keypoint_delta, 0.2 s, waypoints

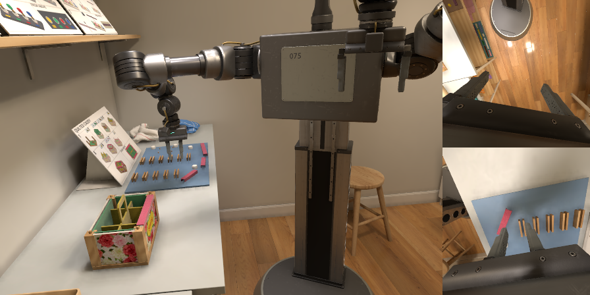R -221 460 1200, 0 100 0, -99 0 -10, 36. L 322 137 707, 0 100 0, 91 0 -41, 110. Base. Camera 576, -3 34 94, 100 8 0

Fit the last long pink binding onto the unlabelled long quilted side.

R526509608499501496499500503 L500500501501499499501499499 B500500500
